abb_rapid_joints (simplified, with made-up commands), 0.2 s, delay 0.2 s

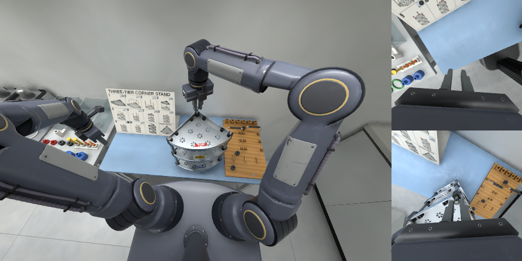R joints -24 38 23 76 -28 84 22, 445 31 359, 0 0 -100, 50 -87 0, 14. L joints 30 7 -12 107 -17 53 -64, 309 476 231, 0 0 -100, -50 -86 0, 20. Torso joints 523. Base. Camera 42 7 784, 55 4 -84, 8 -100 0
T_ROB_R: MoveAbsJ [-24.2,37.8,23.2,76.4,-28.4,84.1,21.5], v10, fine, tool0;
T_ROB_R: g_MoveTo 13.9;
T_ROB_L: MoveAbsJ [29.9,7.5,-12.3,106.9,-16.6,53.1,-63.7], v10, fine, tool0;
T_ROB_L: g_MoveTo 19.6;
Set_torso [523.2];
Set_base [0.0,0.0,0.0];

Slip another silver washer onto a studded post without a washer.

T_ROB_R: MoveAbsJ [-23.7,38.0,22.9,78.2,-28.7,82.0,21.8], v40, fine, tool0;
T_ROB_R: g_MoveTo 0.0;
Set_base [0.0,-0.1,0.0];
